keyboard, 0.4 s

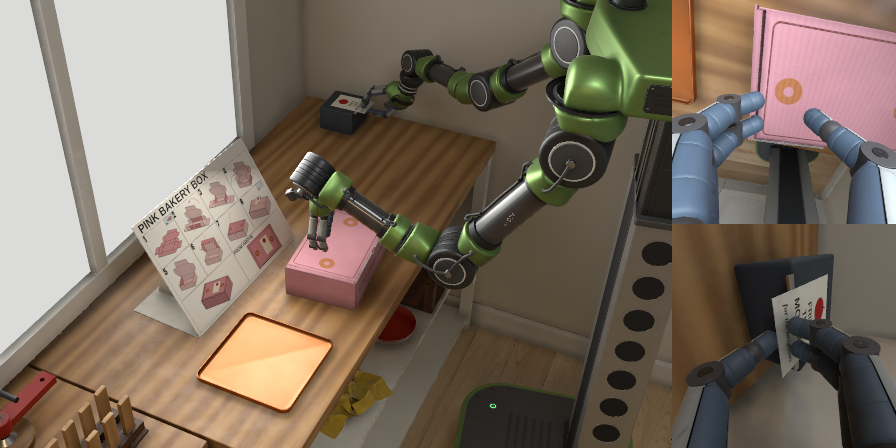R 104 1335 2326, -76 55 35, -50 -84 23, 8, tips 0 -13 146, 12 11 147, -12 12 147. L -26 1251 1574, 0 100 0, 28 0 96, 34, tips 0 26 145, 12 -25 147, -12 -25 147. Base. Camera 1414, 0 61 79, 100 0 0

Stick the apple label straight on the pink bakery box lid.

R> a9 r29 w5 x8 thumb 0 6 0 index 0 -5 0 middle 0 -5 0 L> x1
